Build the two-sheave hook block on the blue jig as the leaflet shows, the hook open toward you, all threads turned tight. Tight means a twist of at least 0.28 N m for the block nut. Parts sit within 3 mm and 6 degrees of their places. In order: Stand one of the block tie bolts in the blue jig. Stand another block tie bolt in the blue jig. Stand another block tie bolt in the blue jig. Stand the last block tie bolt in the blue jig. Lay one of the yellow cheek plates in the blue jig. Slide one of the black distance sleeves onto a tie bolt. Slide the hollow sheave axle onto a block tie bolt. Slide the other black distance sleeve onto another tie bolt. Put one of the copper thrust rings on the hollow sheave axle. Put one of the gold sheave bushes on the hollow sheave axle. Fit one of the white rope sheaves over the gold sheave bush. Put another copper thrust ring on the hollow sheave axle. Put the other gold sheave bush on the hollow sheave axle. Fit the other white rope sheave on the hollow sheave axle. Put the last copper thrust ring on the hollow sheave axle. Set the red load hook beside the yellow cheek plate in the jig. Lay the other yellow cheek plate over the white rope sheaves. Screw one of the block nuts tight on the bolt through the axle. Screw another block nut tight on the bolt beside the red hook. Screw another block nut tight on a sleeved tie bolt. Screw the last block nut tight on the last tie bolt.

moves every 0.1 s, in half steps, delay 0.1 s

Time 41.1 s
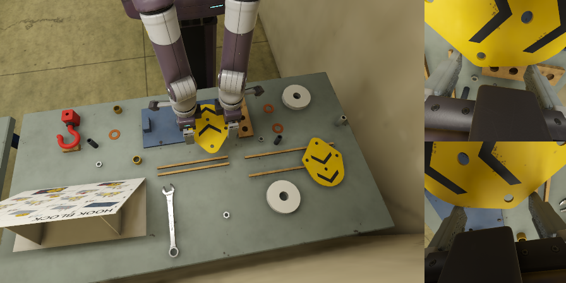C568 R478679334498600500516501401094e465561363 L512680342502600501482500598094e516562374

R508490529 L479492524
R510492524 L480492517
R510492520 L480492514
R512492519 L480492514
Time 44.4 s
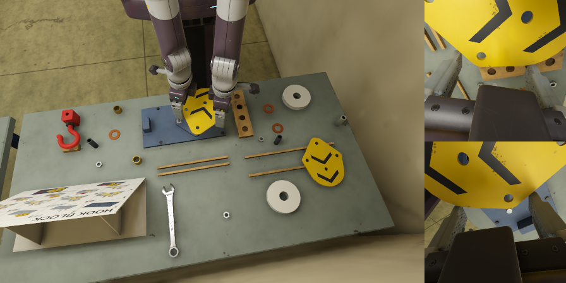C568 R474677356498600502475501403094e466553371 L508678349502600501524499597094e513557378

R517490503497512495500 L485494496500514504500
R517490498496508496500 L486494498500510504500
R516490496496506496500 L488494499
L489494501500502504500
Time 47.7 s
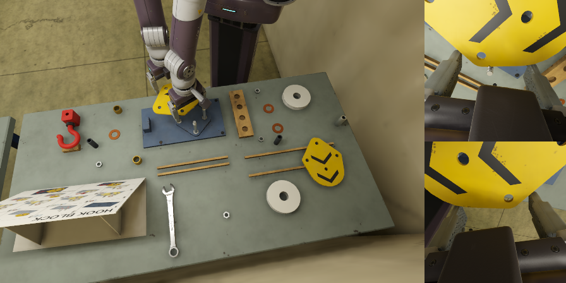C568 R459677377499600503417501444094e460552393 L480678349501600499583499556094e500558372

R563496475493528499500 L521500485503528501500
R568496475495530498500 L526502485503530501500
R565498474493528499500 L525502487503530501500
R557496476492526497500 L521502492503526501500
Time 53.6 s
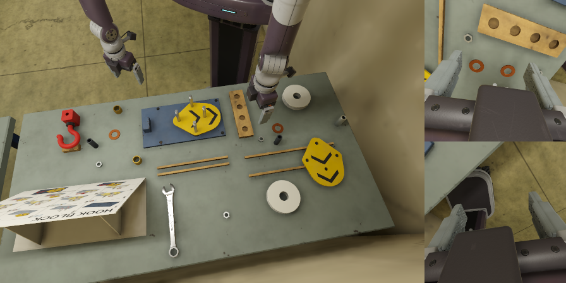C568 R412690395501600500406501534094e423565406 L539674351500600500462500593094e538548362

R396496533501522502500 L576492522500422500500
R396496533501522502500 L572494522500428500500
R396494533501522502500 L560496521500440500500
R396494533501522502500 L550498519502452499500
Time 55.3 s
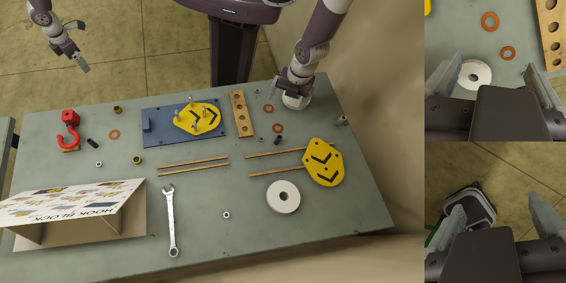C568 R361688411500600500425500566094e396573427 L560672357500600500408500539094e559545366

B505492534
B507490546
B509487558
B510485567
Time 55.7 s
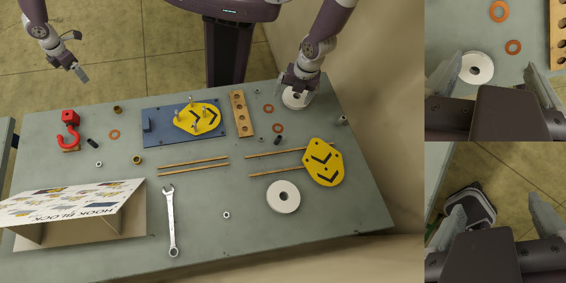C568 R363688390500600500417500555094e395573410 L568672364500600500403500526094e565545372

B511484572
B511483576
B511483577
B511483573
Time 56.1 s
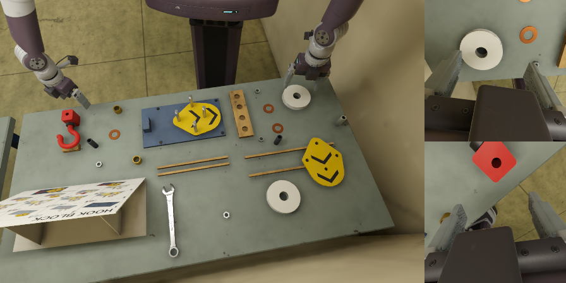C568 R372688358500600500407500536094e399573385 L577672377500600500400500505094e572545384

B510485567
B509487558
B507489548
B505492535
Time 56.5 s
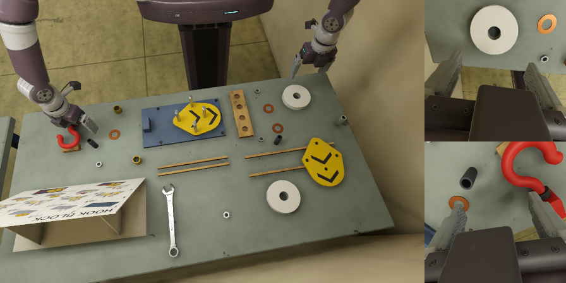C568 R384688333500600500402500519094e405573365 L582672388500600500401500487094e576545395

B503495520
hold
hold
hold
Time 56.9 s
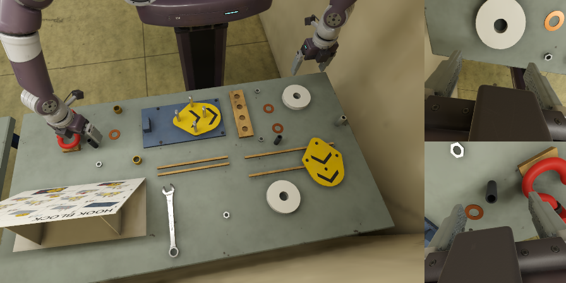C568 R387688329500600500401500515094e407573361 L583672390500600500401500484094e577545397

hold
hold
R504508494500500500460
R507520487500500500460
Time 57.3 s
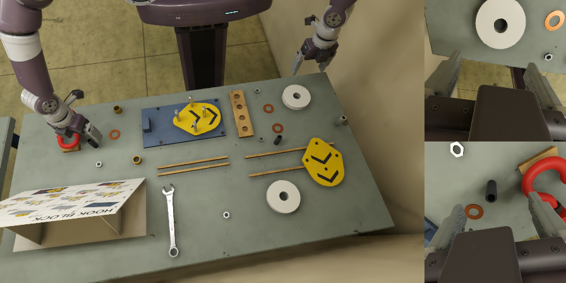C568 R387688329500600500401500515088e407573361 L583672390500600500401500484094e577545397

R507534492500500500464
R504542498
R501538502
R501526502
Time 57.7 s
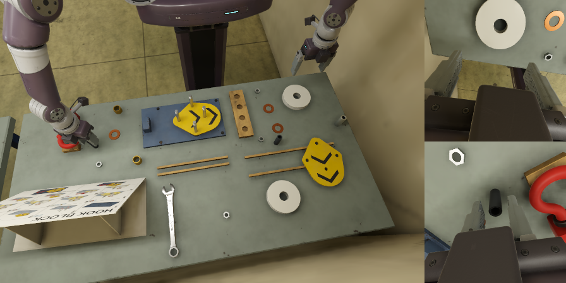C568 R388696327500600501401500516037e407579359 L583672390500600500401500484094e577545397

R501512502
hold
hold
hold
R501498502500500500463
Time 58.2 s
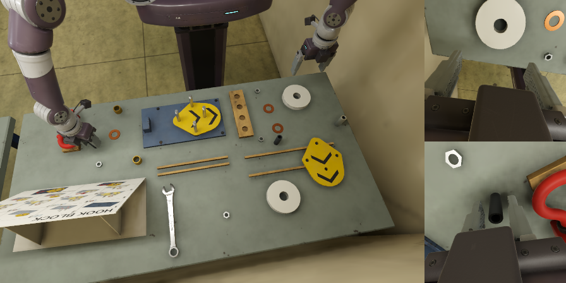C568 R388699327500600500401500516037e407583359 L583672390500600500401500484094e577545397

hold
hold
hold
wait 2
R506482504
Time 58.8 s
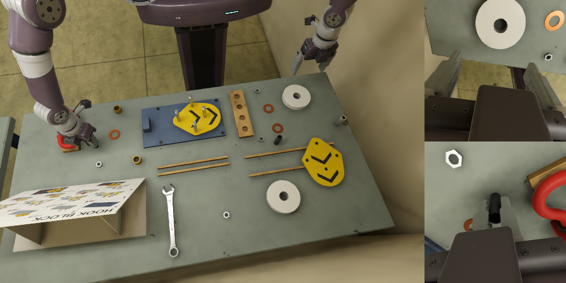C568 R388699327500600500401500516018e407583358 L583672390500600500401500484094e577545397

R515468504
R535464507
R557468511
R577470515
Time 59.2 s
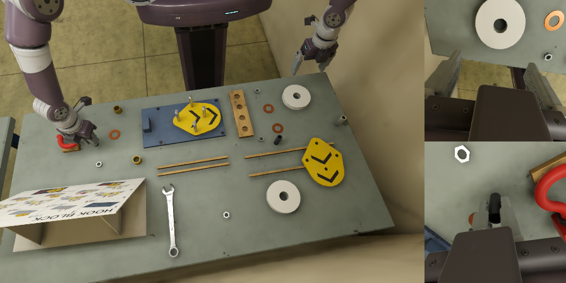C568 R391694328500600500401500516018e409577359 L583672390500600500401500484094e577545397

R590472517
R598472517
R600470516
R601470518
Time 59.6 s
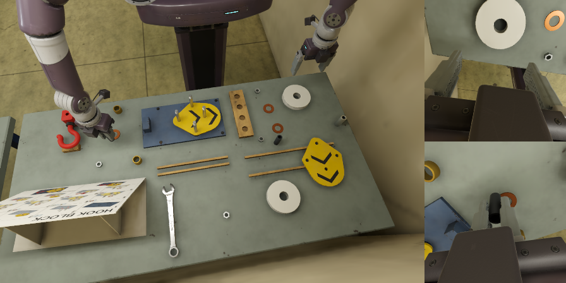C568 R412688331499600500401499516018e424566358 L583672390500600500401500484094e577545397

R601472518
R601472518
R603472517
R603470517
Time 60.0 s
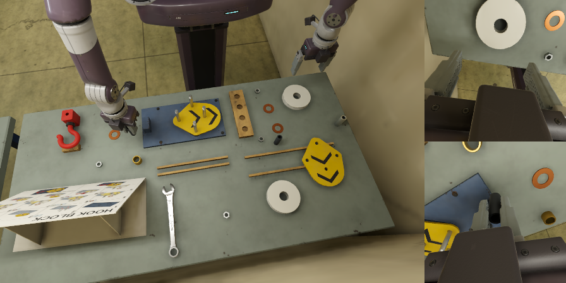C568 R430683334499600500401499516018e435560359 L583672390500600500401500484094e577545397

R601472518
R601472518
R601472518
R596472517
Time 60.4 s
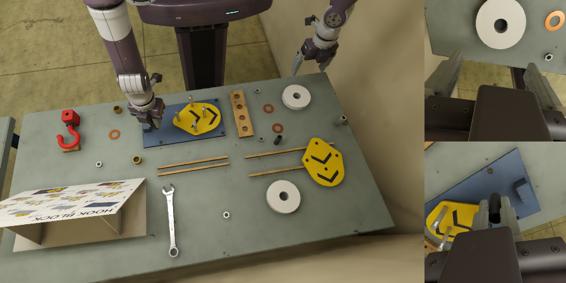C568 R455676337499600500401499516018e454553363 L583672390500600500401500484094e577545397

R590474515
R578478512
R565482510
R554486509
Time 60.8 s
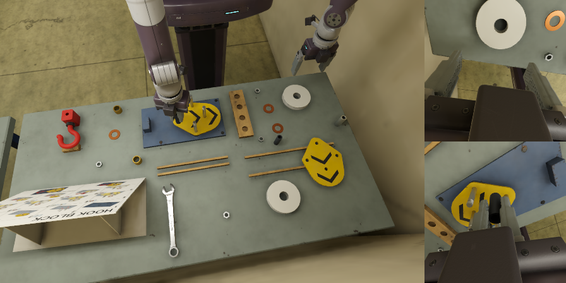C568 R471672340500600500401500516018e463551366 L583672390500600500401500484094e577545397

R545492509
R532502506
R518508504500500500500
R505506502
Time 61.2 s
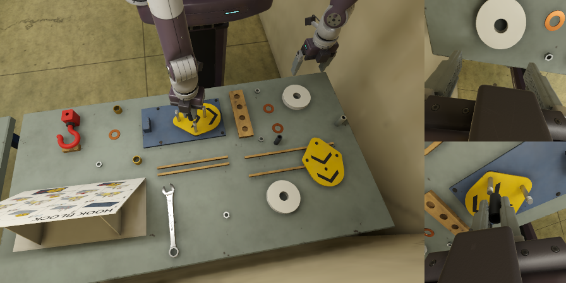C568 R482671341500600501401500516018e469551368 L583672391500600500401500484094e577545397

R501502502
hold
hold
hold
hold
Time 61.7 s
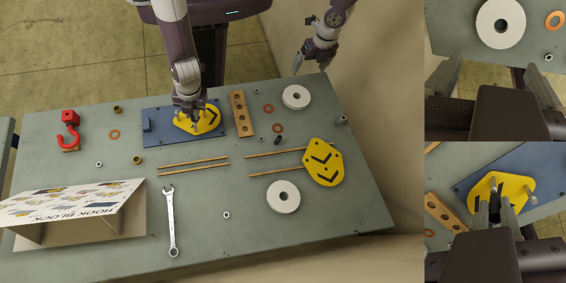C568 R482672341500600500401500516018e470551368 L583672390500600500401500484094e577545397

R496498502
hold
hold
R498498501
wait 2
R500508500
R504516498
R504516498
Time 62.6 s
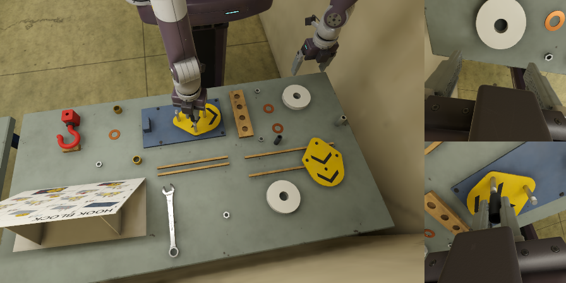C568 R482672341500600501401500516018e470552368 L583672390500600500401500484094e577545397

R500512500
R498508501
R497506504
R497504504
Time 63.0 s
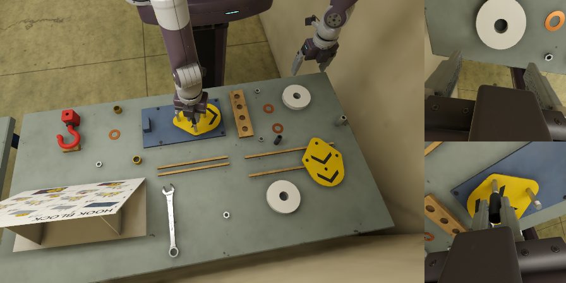C568 R483676341500600501401500516018e471555366 L583672390500600500401500484094e577545397

hold
R498498501
hold
R498500501
R498514501
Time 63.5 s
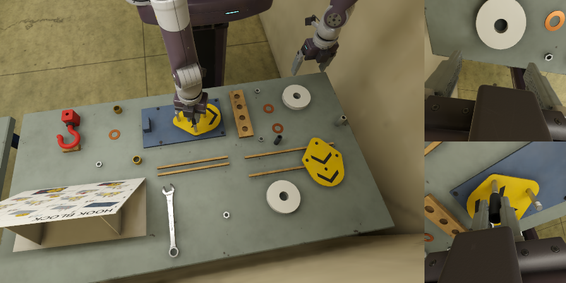C568 R483676341500600500401500516018e471555366 L583672390500600500401500484094e577545397

R499530503
R499540503
R498544501
R496546502
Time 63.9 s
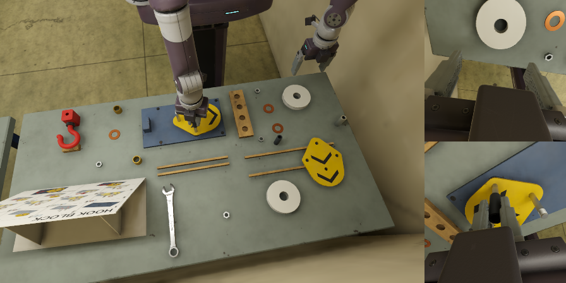C568 R483683341500600501401500516018e472560364 L583672390500600500401500484094e577545397

R497544504
R499536503
R499524503
R498512501
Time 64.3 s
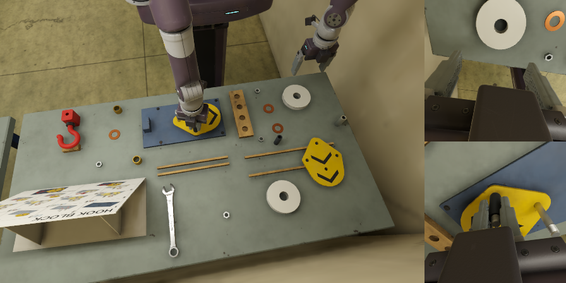C568 R483693341500600501401500516018e474569361 L583672390500600500401500484094e577545397

hold
hold
hold
R499498503500500500514
hold
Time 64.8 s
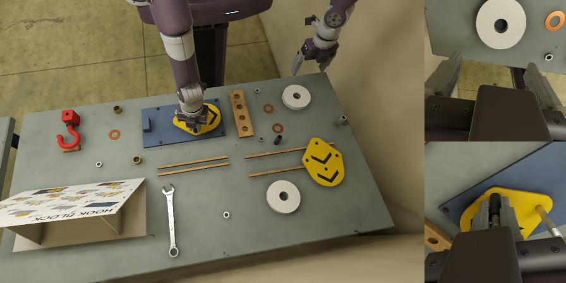C568 R483693341500600500401500516021e474570361 L583672390500600500401500484094e577545397

hold
hold
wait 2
R496482502 L509504491500498500460
R496464502 L522510478500496500460
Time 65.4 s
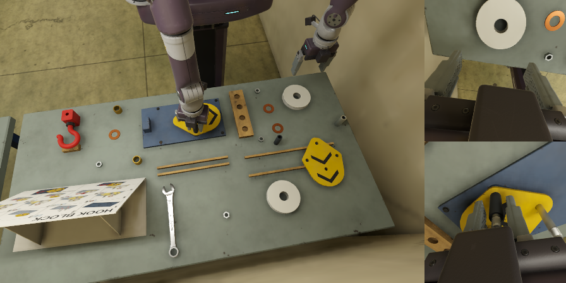C568 R483692341500600500401500516032e474569361 L584672390500600500401500483076e578545396

R498450501 L536516464500494500464
R498444501 L544518455500492500500
R490444503500498500500 L551522450499490498500
R470452511500496500500 L558526442499490498500
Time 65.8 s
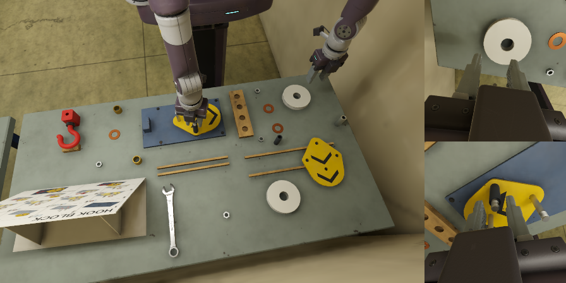C568 R482681341500600500401500515032e471559364 L593676380499600500403499478040e584550390

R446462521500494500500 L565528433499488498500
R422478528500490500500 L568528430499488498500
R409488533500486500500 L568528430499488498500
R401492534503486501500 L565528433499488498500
